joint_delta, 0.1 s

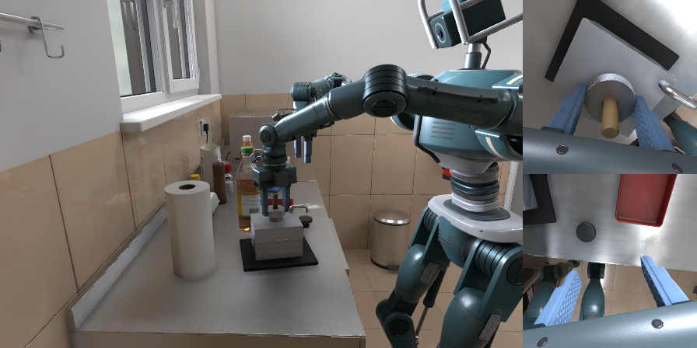R joints 105 54 -100 113 -81 90 -132, 419 -228 1078, 0 -1 -100, 17 -98 1, 70. L joints 104 -5 -130 57 -53 66 158, 545 -14 986, 0 0 -100, -95 -32 0, 53. Torso joints 466. Base. Camera 675 862 1346, -10 -95 -28, -99 11 -3

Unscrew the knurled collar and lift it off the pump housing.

L499501502497503504500491 B500500500
